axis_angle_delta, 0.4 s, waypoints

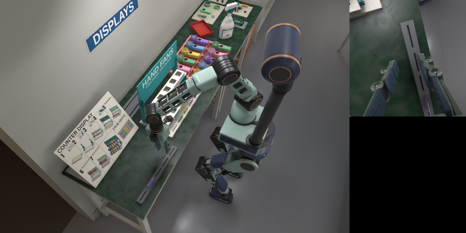R 323 368 94, -13 -1 -99, -99 3 13, 42. Base. Camera -27 914 1266, 27 -52 -81, -89 -46 0

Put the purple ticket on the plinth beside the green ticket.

position: -0.4 15.4 -0.2; rotation: 0.91 -0.39 -0.12 0.5
base: 0.0 0.0 0.0
